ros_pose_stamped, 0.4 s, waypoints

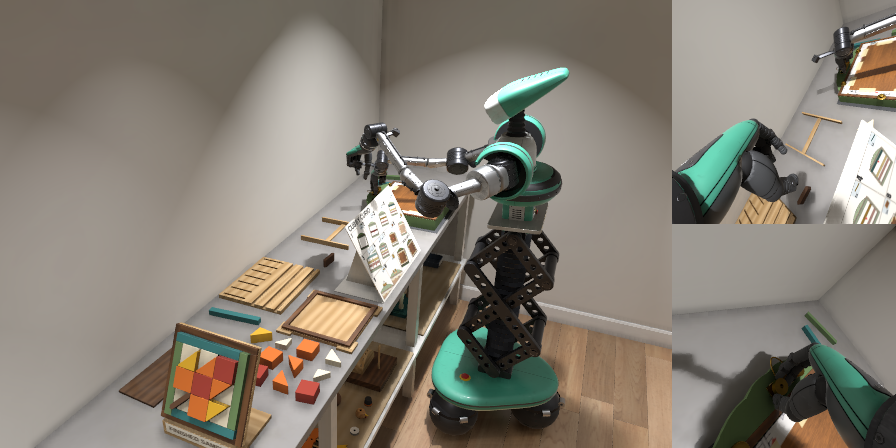R 658 -257 73, 0 1 -100, 45 -89 -1, 17, tips 13 30 124, 23 62 125, 6 61 124, -10 41 57, -22 41 52. L 532 238 350, 0 0 -100, -82 57 0, 20, tips 15 -22 124, 15 -71 125, 6 -43 74, -10 -41 66, -21 -39 60. Base. Camera -193 2071 1089, 37 -82 -43, -91 -41 0
right_pose: {position: {x: 0.6585, y: -0.2569, z: 0.0733}, orientation: {x: -0.972, y: -0.233, z: -0.002, w: 0.006}}
right_gripper: {position: 0.0166}
right_thumb: {thumb_x: 0.0130, thumb_y: 0.0299, thumb_z: 0.1240}
right_index: {index_x: 0.0235, index_y: 0.0623, index_z: 0.1246}
right_middle: {middle_x: 0.0057, middle_y: 0.0606, middle_z: 0.1243}
right_ring: {ring_x: -0.0099, ring_y: 0.0414, ring_z: 0.0571}
right_little: {little_x: -0.0216, little_y: 0.0410, little_z: 0.0516}
left_pose: {position: {x: 0.5318, y: 0.2377, z: 0.3497}, orientation: {x: 0.465, y: -0.886, z: 0.001, w: 0.000}}
left_gripper: {position: 0.0198}
left_thumb: {thumb_x: 0.0152, thumb_y: -0.0225, thumb_z: 0.1243}
left_index: {index_x: 0.0149, index_y: -0.0712, index_z: 0.1255}
left_middle: {middle_x: 0.0064, middle_y: -0.0434, middle_z: 0.0740}
left_ring: {ring_x: -0.0099, ring_y: -0.0405, ring_z: 0.0657}
left_little: {little_x: -0.0210, little_y: -0.0387, little_z: 0.0600}
base: {forward: 0.0000, left: 0.0000, turn_left: 0.000}

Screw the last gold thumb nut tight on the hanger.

right_pose: {position: {x: 0.6601, y: -0.2571, z: 0.0747}, orientation: {x: -0.995, y: -0.104, z: -0.001, w: 0.001}}
right_gripper: {position: 0.0157}
right_thumb: {thumb_x: 0.0134, thumb_y: 0.0294, thumb_z: 0.1240}
right_index: {index_x: 0.0235, index_y: 0.0628, index_z: 0.1244}
right_middle: {middle_x: 0.0058, middle_y: 0.0615, middle_z: 0.1243}
right_ring: {ring_x: -0.0100, ring_y: 0.0413, ring_z: 0.0571}
right_little: {little_x: -0.0212, little_y: 0.0411, little_z: 0.0514}
left_pose: {position: {x: 0.5322, y: 0.2370, z: 0.3497}, orientation: {x: 0.465, y: -0.886, z: 0.001, w: 0.001}}
left_gripper: {position: 0.0196}
left_thumb: {thumb_x: 0.0154, thumb_y: -0.0228, thumb_z: 0.1243}
left_index: {index_x: 0.0148, index_y: -0.0716, index_z: 0.1255}
left_middle: {middle_x: 0.0064, middle_y: -0.0435, middle_z: 0.0742}
left_ring: {ring_x: -0.0100, ring_y: -0.0406, ring_z: 0.0650}
left_little: {little_x: -0.0207, little_y: -0.0386, little_z: 0.0600}
base: {forward: 0.0001, left: 0.0000, turn_left: 0.000}
